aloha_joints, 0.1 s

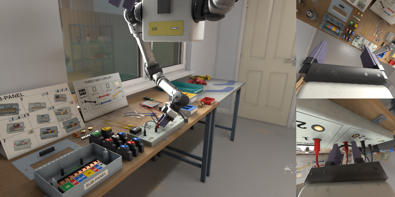R joints -20 -5 -57 81 -53 -91 118, 128 15 861, 35 -48 -81, 80 60 -1, 32. L joints 104 35 -84 112 -76 71 4, 468 40 1447, 12 -43 -89, -96 -27 0, 94. Torso joints 768. Base. Camera 1057 553 1336, -79 -54 -29, -56 83 0
[1.811, 0.611, -1.472, 1.953, -1.326, 1.248, 0.073, 1.00, -0.358, -0.088, -1.000, 1.420, -0.929, -1.596, 2.054, 0.34, 0.768, 0.000, 0.000, 0.000]

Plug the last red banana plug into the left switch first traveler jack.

[1.811, 0.610, -1.472, 1.953, -1.326, 1.248, 0.073, 1.00, -0.400, -0.080, -1.005, 1.562, -0.908, -1.649, 1.985, 0.36, 0.768, 0.000, 0.000, 0.000]
